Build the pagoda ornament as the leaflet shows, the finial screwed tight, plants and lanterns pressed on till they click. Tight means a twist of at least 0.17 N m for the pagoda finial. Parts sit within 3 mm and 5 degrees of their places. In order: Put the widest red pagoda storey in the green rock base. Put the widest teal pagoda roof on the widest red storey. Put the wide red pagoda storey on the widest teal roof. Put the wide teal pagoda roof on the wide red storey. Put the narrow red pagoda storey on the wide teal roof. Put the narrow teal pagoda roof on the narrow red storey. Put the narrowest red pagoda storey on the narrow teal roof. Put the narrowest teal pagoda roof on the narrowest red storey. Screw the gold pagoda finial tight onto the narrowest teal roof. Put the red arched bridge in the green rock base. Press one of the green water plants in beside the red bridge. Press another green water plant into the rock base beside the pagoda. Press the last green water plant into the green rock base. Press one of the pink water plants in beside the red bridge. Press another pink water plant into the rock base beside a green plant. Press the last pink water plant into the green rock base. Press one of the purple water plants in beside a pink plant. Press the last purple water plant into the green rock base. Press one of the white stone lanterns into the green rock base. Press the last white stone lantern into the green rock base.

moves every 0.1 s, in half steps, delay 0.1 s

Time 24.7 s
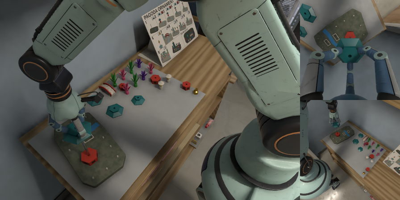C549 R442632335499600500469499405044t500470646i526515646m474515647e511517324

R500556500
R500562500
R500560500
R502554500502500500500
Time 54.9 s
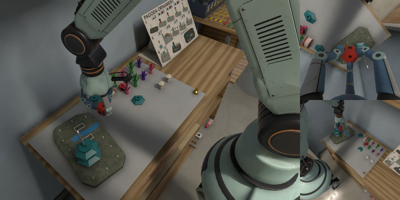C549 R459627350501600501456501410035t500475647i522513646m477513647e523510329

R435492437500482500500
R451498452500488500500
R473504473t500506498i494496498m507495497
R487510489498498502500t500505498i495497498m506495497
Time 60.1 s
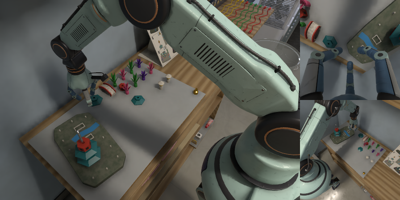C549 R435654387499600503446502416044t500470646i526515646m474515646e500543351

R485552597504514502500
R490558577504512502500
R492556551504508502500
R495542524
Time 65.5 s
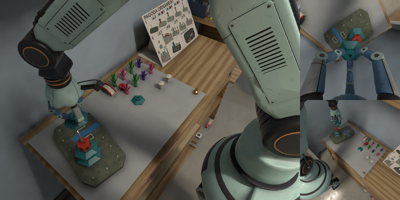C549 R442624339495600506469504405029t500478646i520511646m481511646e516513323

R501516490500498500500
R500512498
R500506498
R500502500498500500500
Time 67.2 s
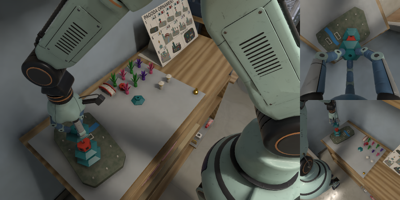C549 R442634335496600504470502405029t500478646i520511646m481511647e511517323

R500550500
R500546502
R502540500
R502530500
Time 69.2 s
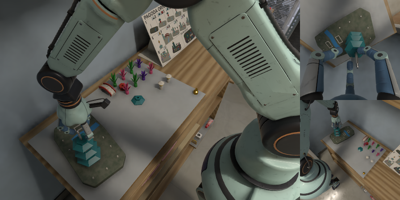C549 R445641345496600504475502403043t500470646i525515646m475515647e510519328

R528496616500480498500
R531504620500476498500
R531510620500474496500
R529514620500474496500
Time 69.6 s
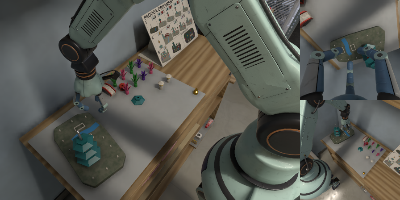C549 R451641371497600502492502400043t500470646i525515646m475515647e513521341

R529518622500472498500
R529520620502472498500
R529524618502472498500
R531530618500472498500
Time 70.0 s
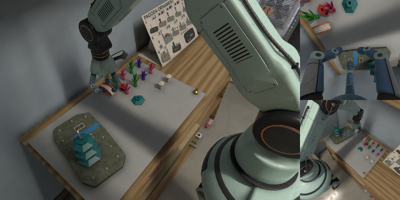C549 R457645394498600501511501401043t500470646i525515646m475515647e513527351

R530534616500474498500
R528540616500478498500
R526546608502480498500
R523550587502484498500
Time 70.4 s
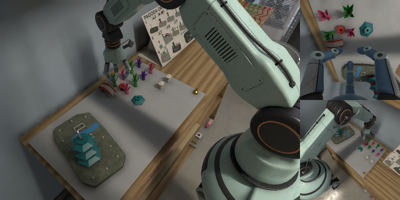C549 R464653420500600499530499405043t500470646i525515646m475515647e514539367

R515550562502490500500
R508542535502494500500
R501528510
R500516500
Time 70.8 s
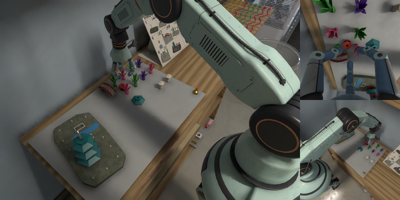C549 R467663432500600499537499407043t500470646i525515646m475515647e514553376

R500508498
hold
hold
R498510500
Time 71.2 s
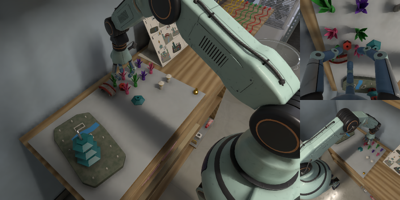C549 R467664431500600500537500407043t500470646i525515646m475515647e514554376

R498520500500498500500
R498526500
R500528500
R500532500
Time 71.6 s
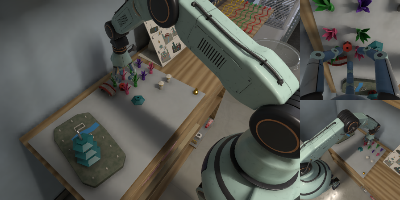C549 R467669431500600500537500407043t500470646i525515646m475515647e513556377

R500530500
R498528500
R496526500
R492522501500498500500
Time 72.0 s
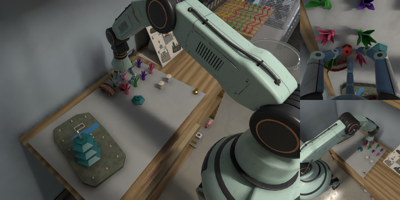C549 R466675431500600500537500407043t500470646i525515646m475515647e512561378

R492520501
R492516501500498500500
R492514501
R494512501
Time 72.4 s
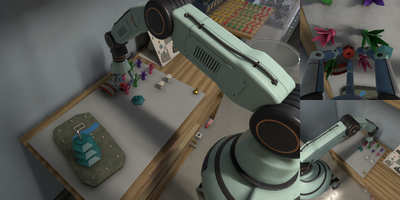C549 R464680432500600499539499408043t500470646i525515646m475515647e511566379

R496510502
R498510500
R500510500
R500508500
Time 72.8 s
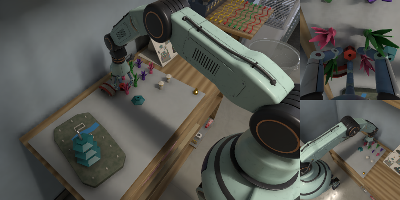C549 R464682432500600499539499408043t500470646i525515646m475515647e510568379

R500504500
R500502500
Rt500504500i496497500m505497500
hold
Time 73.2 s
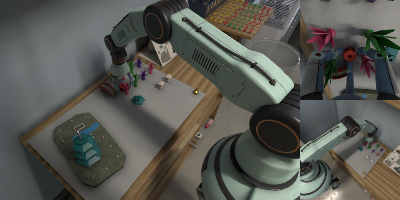C549 R464682432500600500539499408043t500470646i525515646m475515647e510569379

Rt500504500i496498500m505497500
Rt500504500i496498500m505497499
Rt500501500i499499500m502498499
Rt500503499i494497498m506496497
Rt500507497i490494495m510494495
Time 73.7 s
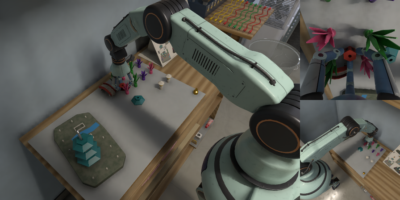C549 R464682432500600500539500408034t500474647i522513647m479512647e510569379

Rt500509497i489494495m512493495
Rt500508497m511494495
hold
R500496500t500507497i491495496m510495496
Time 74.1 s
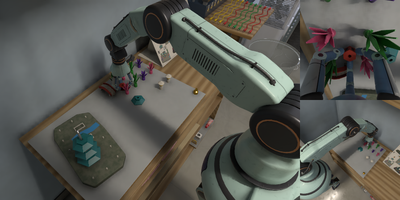C549 R464683432500600500539500408032t500475646i521512646m480512646e510569379

R500494500m509495496
R502490500500502500500t500506498i492495497
R504488500m508495497
R506484503500504500500
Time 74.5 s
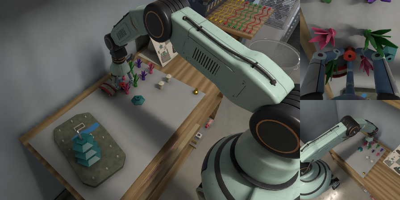C549 R464681432500600500538500407032t500475646i521512646m480512646e510568379

R506482503500506500500
R508478503500508500500i492496497
R508476503500508500500t500505498i494497497m506496497
R504472502t500504498i495497498m505497498
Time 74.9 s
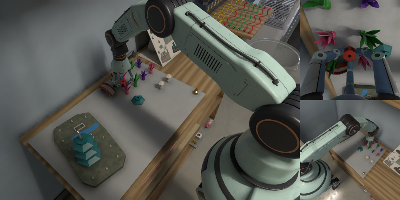C549 R466677432500600500533500406033t500474646i521512646m480512646e512564379

R502466500
R500462500
R500458500t500504499
R498452496
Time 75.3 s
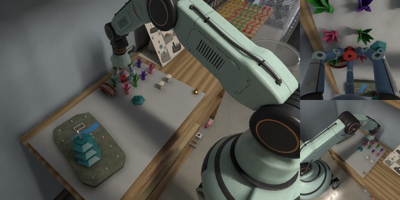C549 R466668433500600500533500405033t500474646i521512646m480512646e513557377

R496442485
R489436455498502500500
R482434426
R478436403500502498500
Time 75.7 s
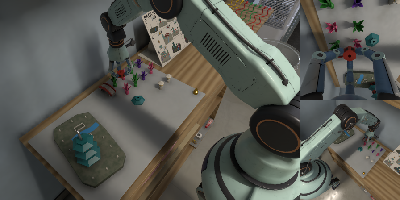C549 R464654423500600500532500405033t500474646i521512646m480512646e514544370

R474440391500504498500t500506498i494496498m506496498
R473444382i493496497m507496497
R473452382498504500500t500507498
R471454382498504500500m507495497
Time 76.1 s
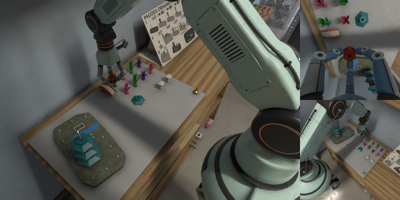C549 R459643402500600501530500404033t500474646i521512646m480512646e514532359

R471456380498504500500
R469458378498504500500i493495497
R469462378498504500500
R469464376498504500500
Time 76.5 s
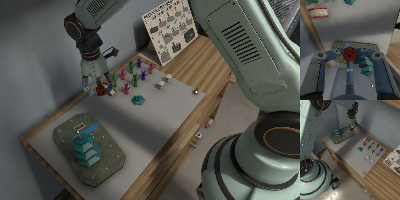C549 R452634375500600501526501404033t500474646i521512646m480512646e514521344

R471466380498504500500
R471470380498504500500
R472474384
R476484403498502500500
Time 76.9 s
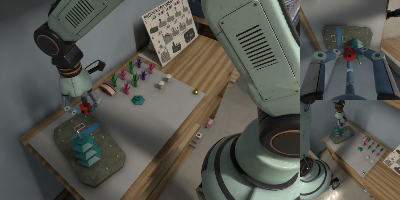C549 R446626349500600501524501403033t500474646i521511646m480512646e515515330

R482492426
R489502457
R494510481
R498510496
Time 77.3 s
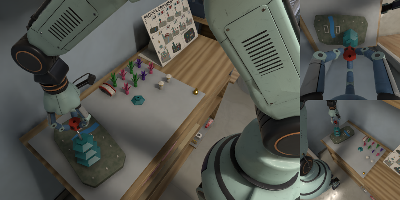C549 R442626335500600500523500403033t500474646i521511646m480512646e514515323

R500506500
R500502500
hold
hold
R500502500500502500500
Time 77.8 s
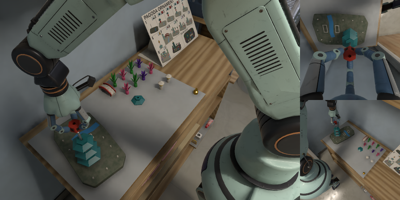C549 R442627335500600500523500403033t500474646i521511646m480512646e513515323

R500506498
R500508498
R500510500
R500512500
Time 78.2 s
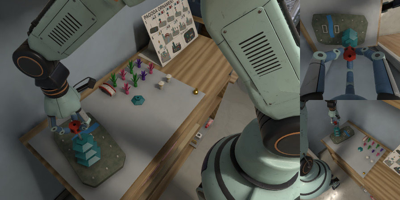C549 R442628334500600500522500402033t500474646i521511646m480512646e513516323

R500514500
R500520500
R500528500
R500538500
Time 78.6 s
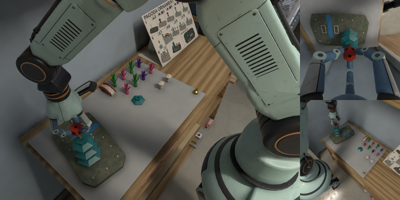C549 R442632334500600500522500402033t500474646i521511646m480512646e511517324

R500546500
R500540500
R500530500
R500518500
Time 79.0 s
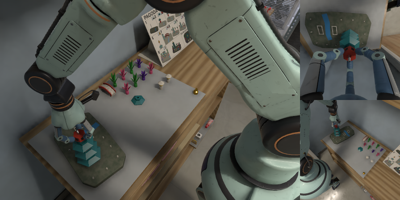C549 R442641334500600500522500402033t500474646i521511646m480512646e507521324

R500512500t500505498i495496498m505496498
Rt500502499i498499499m502499499
Rt500499500i501501500m499501500
Rt500497500i503502500m497502500
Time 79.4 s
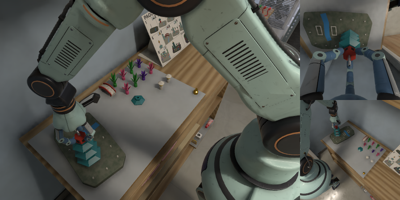C549 R442643334500600500522500402034t500474646i522512646m479512647e506522325

Rt500496500i503502500m497502500
hold
Rt500499500i502501500m497502500
hold
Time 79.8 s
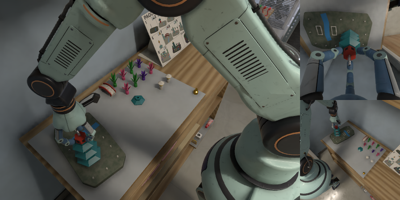C549 R442643334500600500522500402042t500470646i525514646m476514647e506522325

Ri501501500m498501500
hold
hold
R499480506
R500464516500502500500
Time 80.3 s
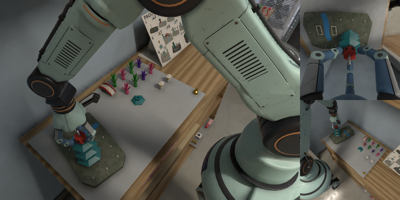C549 R442642335500600500522500402044t500470646i526515646m474515647e506522325

R501468542
R504482571500502500500t500504500i497498500m503498500
R512498596500504500500t500503499i496498499m504497499
R520510613500506500500t500503500i497499500m503498500
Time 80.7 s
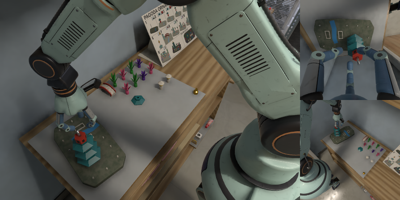C549 R443637349500600500520500402039t500473646i524514646m476514646e509520331

R530520616500506500500t500502499i497498499m503498499
R538528613502506500500t500499500i501500500m499500500
R544534609502506500500t500502500i497498499m504498499
R553538606502506500500t500498501i501501501m499501501
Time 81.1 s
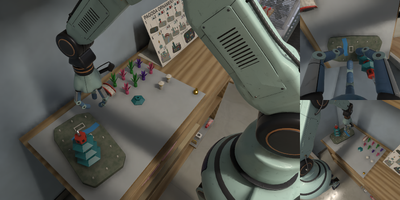C549 R451643374500600499515499401035t500474646i522512646m478512646e511524344

R557540601502508500500t500502500i497498500m504498499
R562542593500508498500t500500501i501501501m498501501
R567548586500506498500
R573552582502506500500
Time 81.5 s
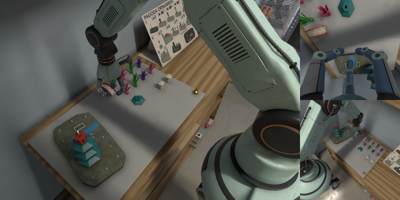C549 R463651393500600499511499401034t500474647i521512646m479512646e513528353

R576554575502506500500
R575558565502506500500
R563560549
R547556531
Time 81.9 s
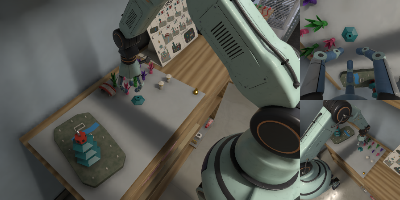C549 R480664408500600499506499400036t500474647i522513647m478513647e518534366

R525542515500502498500
R508528505
R502514500
R500506500502500500500
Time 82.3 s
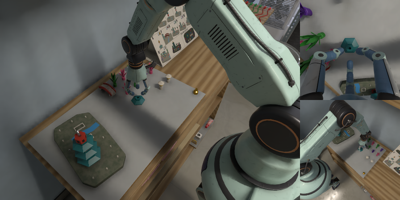C549 R484672411500600499505499400036t500474647i522513647m478513647e518540371

hold
hold
hold
R500508500
R500518500
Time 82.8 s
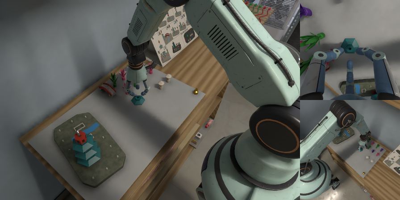C549 R484672411500600500505500400036t500474647i522513647m478513647e518540371

R498530500
R498536500
R500536500
R500526500
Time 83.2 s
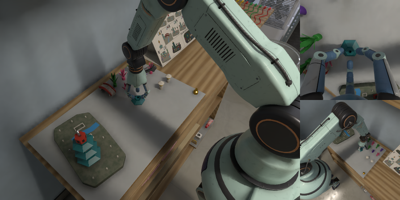C549 R484678411500600500506500400036t500474647i522513647m478513647e516545373

R500516498
R500508500
hold
hold
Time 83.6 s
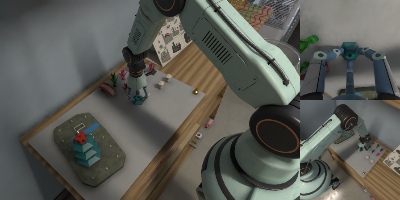C549 R484682411500600500506500400036t500474647i522513647m478513647e516548374

Rt500506500i496497500m505497500
hold
Rt500506500i496497500m505497500
Rt500506500i495498500m505497500
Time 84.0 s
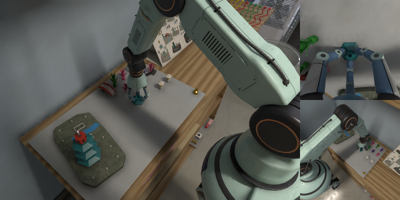C549 R484682411500600500506500400027t500479647i519511647m481511647e516548374

Rt500506500i496498500m505497500
Rt500501499i495498500m501499499
Rt500505498i495497498m506497497
Rt500510495i490494494m512493493
Rt500514493i486492491m516491491
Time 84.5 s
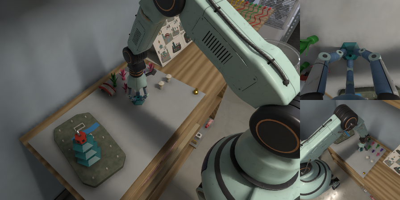C549 R484682411500600500506500400021t500482647i516509647m483510647e516548374

Rt500511495i489493494m513492493
Rt500510496
hold
Rm512492494
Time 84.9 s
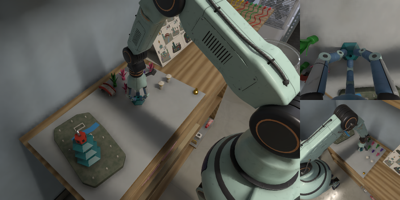C549 R484682411500600500506500400020t500483647i516509646m484510647e516548374

hold
hold
R496474496500498500500t500509496i490495495m510493495
R493446487500496500500t500508497i492495496m509494496
R484426466500490500500t500507497i492496496m508494496
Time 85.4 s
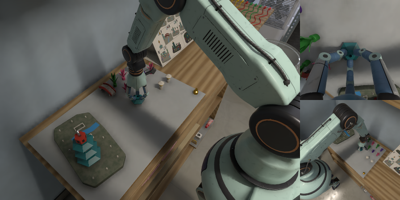C549 R484677410500600500507500400020t500483647i516509646m484510647e516543372

R470418444500486500500i493496496
R460416427500482500500
R457420419498478500500i492495496m509494495
R453422412498474500500t500508496m510494495
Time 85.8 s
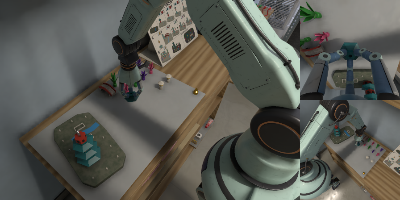C549 R477661398500600501518501402021t500483647i516509646m483509647e517532362

R451424410498472500500
R450428408498472498500m509494496
R448432408498472500500
R448434406498472500500
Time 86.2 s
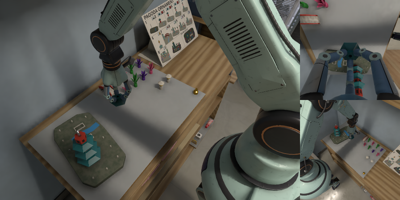C549 R466645378500600500538500408020t500483647i516509646m484510647e517521347

R448436404498472500500
R446440404500474500500
R444442401500474500500
R446450402498478500500
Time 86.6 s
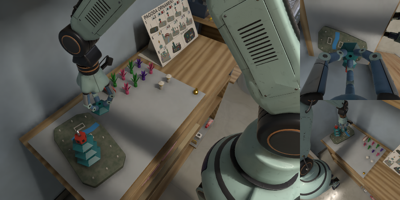C549 R454631357500600501556501417020t500483647i516509646m484510647e518514334

R448460408498482500500
R456480423498486500500
R466498440498490500500
R482510466498494500500
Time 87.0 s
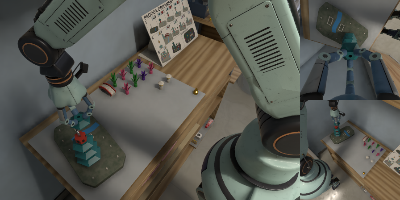C549 R444624338501600501567500426021t500483647i516509646m484510647e516513325

R493516487
R498514498
hold
R500502500
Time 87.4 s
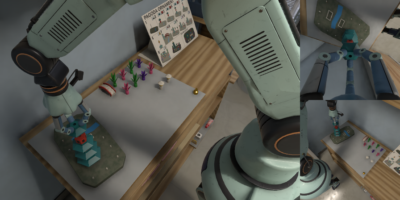C549 R442627335501600500568500427021t500483647i516509646m484510647e513515323

hold
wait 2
R500502502498498504500
R498506502495496506500
R500508502
